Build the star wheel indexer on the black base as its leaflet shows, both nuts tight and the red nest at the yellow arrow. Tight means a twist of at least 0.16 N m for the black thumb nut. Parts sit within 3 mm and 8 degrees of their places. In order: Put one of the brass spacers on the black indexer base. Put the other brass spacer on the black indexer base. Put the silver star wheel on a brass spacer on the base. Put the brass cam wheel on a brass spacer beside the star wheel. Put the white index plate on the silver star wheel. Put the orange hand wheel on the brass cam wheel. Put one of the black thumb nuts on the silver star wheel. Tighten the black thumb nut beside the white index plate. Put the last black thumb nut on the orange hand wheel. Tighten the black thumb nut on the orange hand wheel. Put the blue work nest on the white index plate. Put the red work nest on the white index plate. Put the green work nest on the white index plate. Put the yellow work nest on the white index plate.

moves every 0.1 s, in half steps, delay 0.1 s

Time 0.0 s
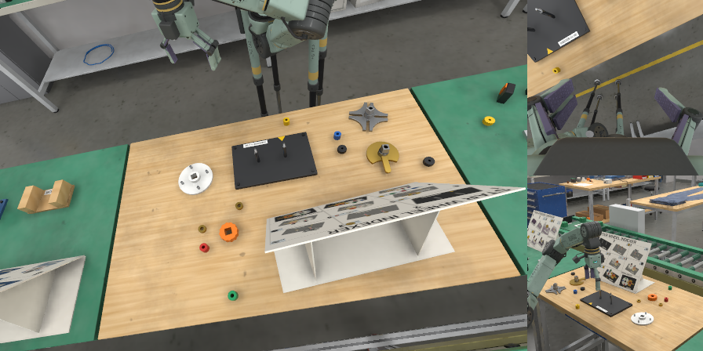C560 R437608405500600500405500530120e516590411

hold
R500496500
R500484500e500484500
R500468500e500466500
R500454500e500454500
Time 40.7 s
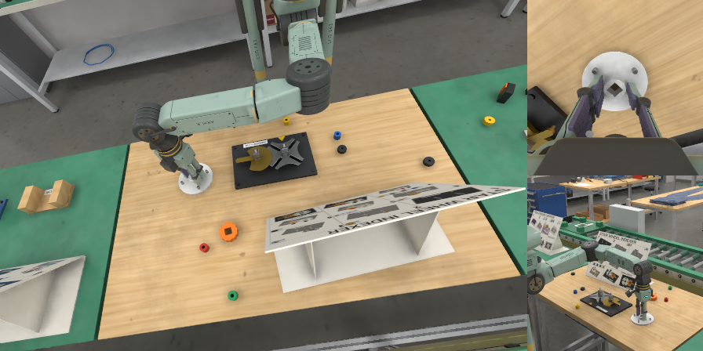C560 R421662347500600500406500535039e511600361

hold
hold
hold
hold
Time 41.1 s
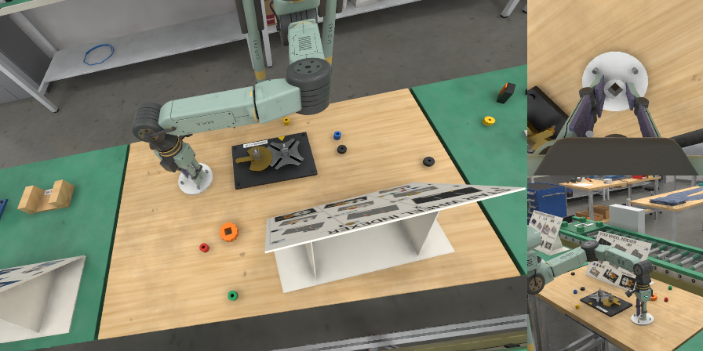C560 R421662347500600500406500535034e511600361

R502486499
R503462500499500498500
R514432502
R533410508500504500500
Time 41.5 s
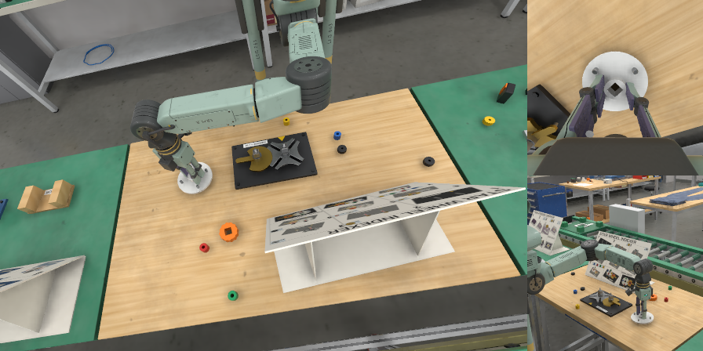C560 R422658347500600500406500535034e511598361

R563408511500508500500
R589426517500510500500
R606452519500512500500
R615472522502514499500
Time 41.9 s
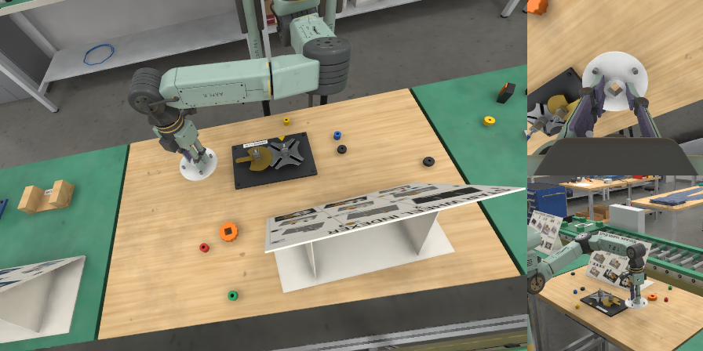C560 R433641349500600499408500539034e522590364

R623484522502514499500e613496536
R621494523502514499500e611502543
R624500523502514499500
R621502523503514498500
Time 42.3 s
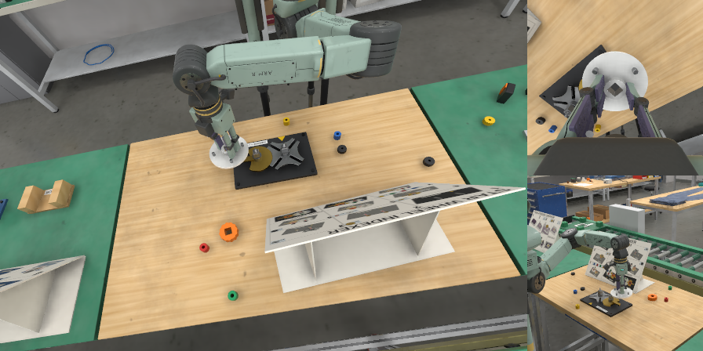C560 R458637354499600499412500548034e546589372

R623502522502514499500
R620500521502514499500
R600506518502512499500
R575514514500510497500
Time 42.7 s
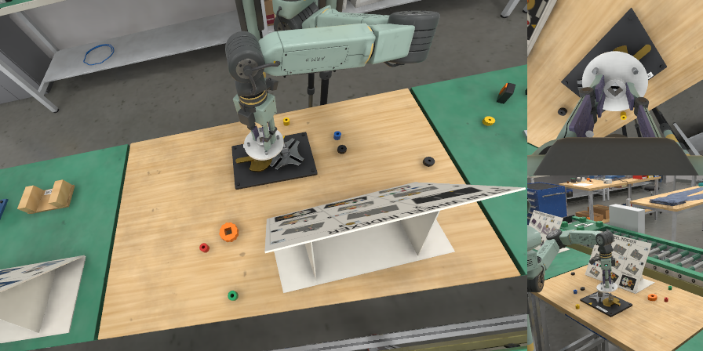C560 R483637358499600499418500557034e568594384

R543516508
hold
hold
R500500500
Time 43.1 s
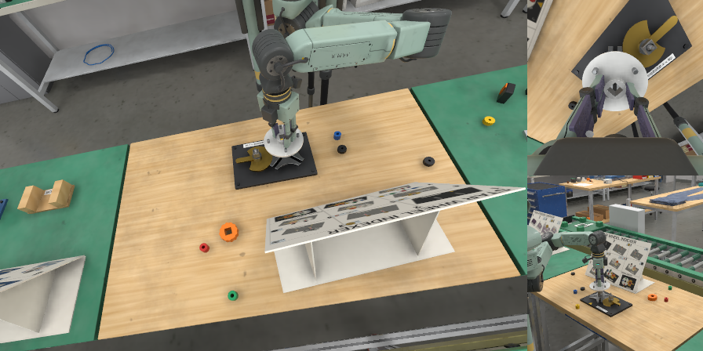C560 R493640360500600499420501560034e576598391

hold
hold
R500506497501502502500
R500516497
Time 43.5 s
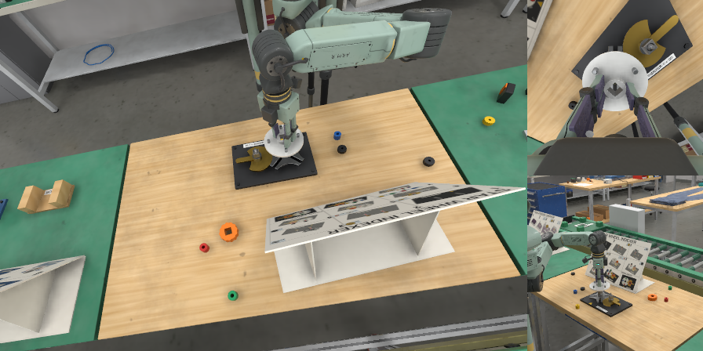C560 R494640360500600499420501560034e576598391

R500526497503502500500
R499530498
R498532501500500500500
R498532501
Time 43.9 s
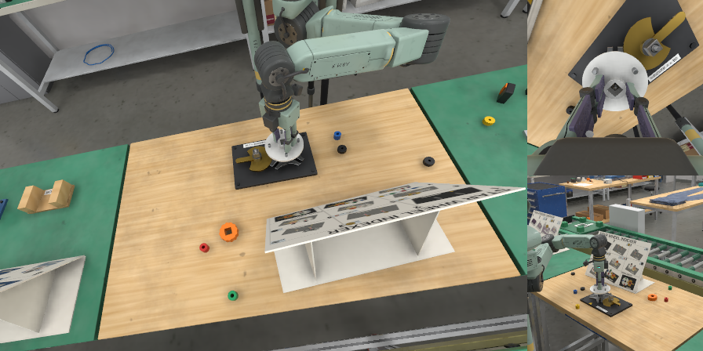C560 R493645360500600501421499561034e576601390

R500526500
R500520500
R500510500
hold
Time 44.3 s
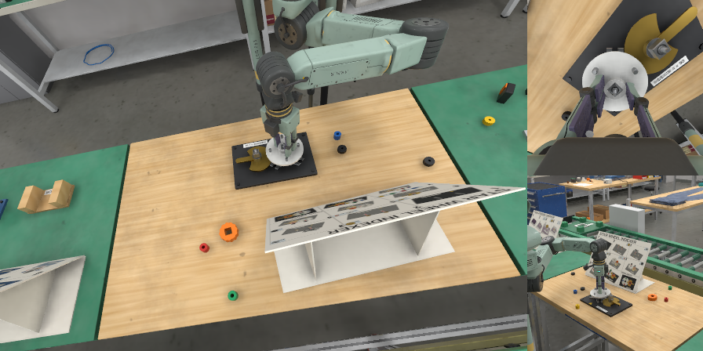C560 R493650360500600500421500561034e577604390

hold
R500500500
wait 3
R500500500500500500538
hold
hold
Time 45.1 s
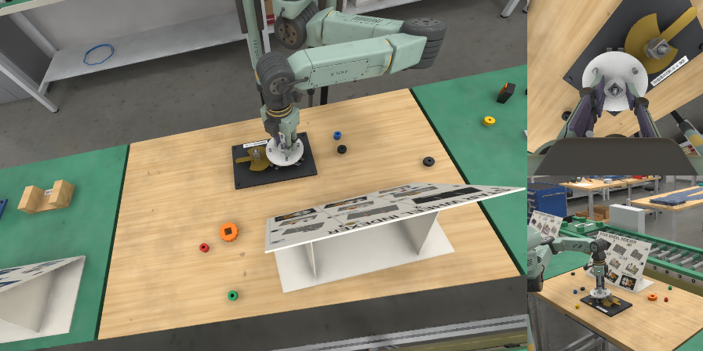C560 R493650360500600500421500561036e577604390

hold
hold
hold
hold
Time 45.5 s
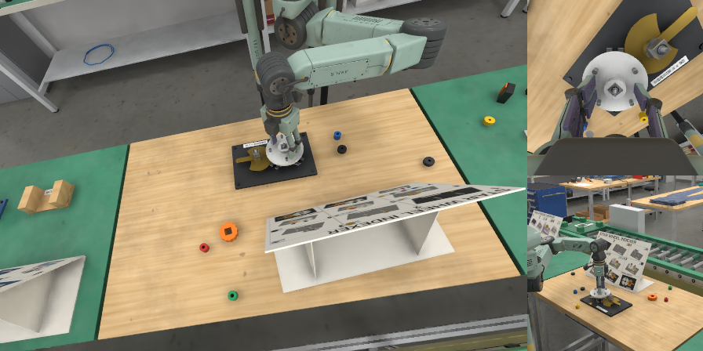C560 R493650360500600500421500561067e577604390

hold
R500490500
R500466500
R492444489500498500500
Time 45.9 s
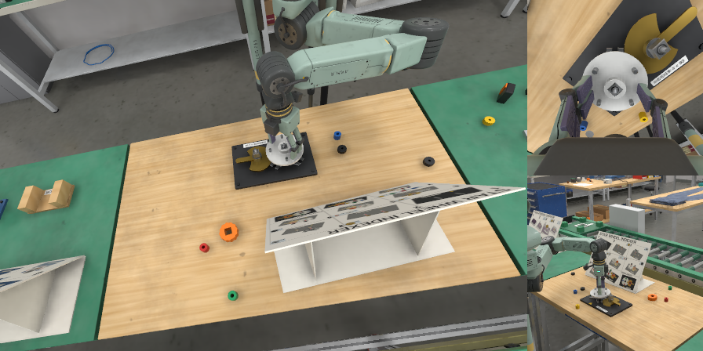C560 R493650360500600500421500561072e577604390

R474436462500494500500e467432485
R454444434500488500500e443424470
R438466412500482500500e425446451
R429488403500480500500
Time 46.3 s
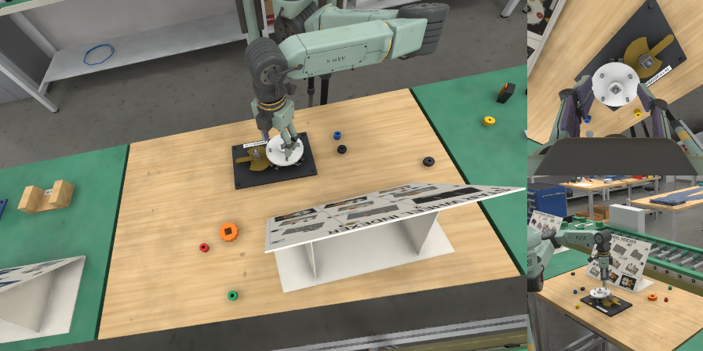C560 R489638352500600500418500558072e570592387

R427498397500478500500
R427502397497480500500
R428504399497480500500
R428508399497478500500
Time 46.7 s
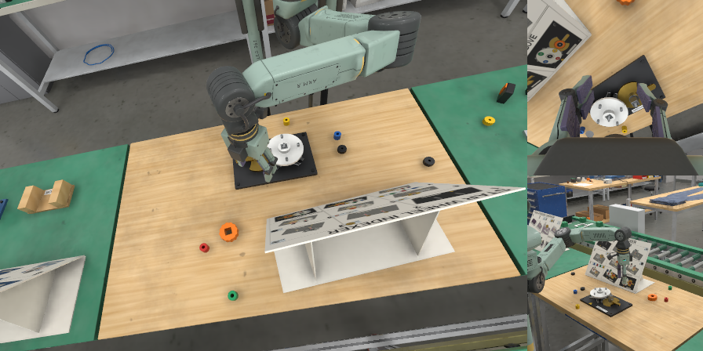C560 R476636334500600502411499546072e551589374

R427518400498478501500
R430536405496480501500
R441558417496484501500
R454572434497488500500
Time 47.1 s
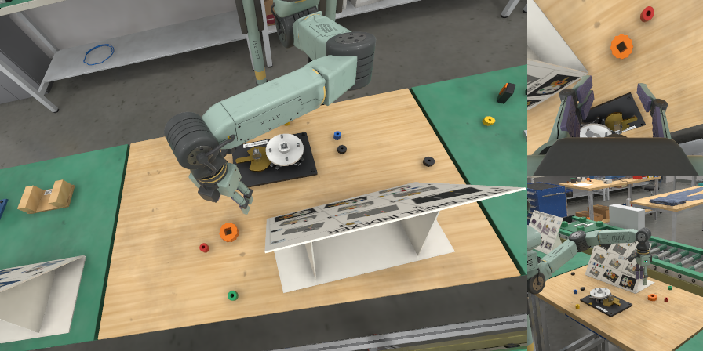C560 R459639311500600502405500531072e529592365

R473570460497492500500
R489554485
R499528496
R500510500
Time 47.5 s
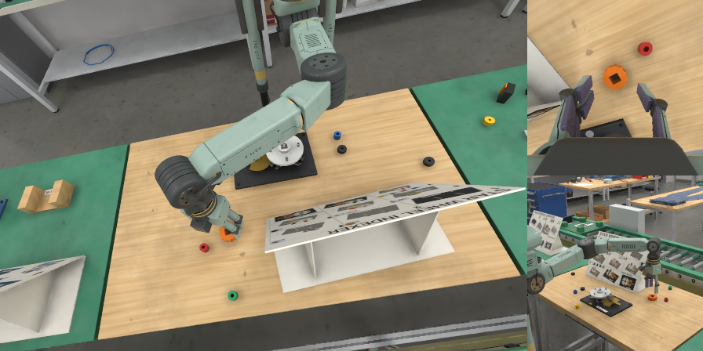C560 R452652302500600501403500525072e519599361

hold
hold
R500508500500476500500
R499514498498452501500
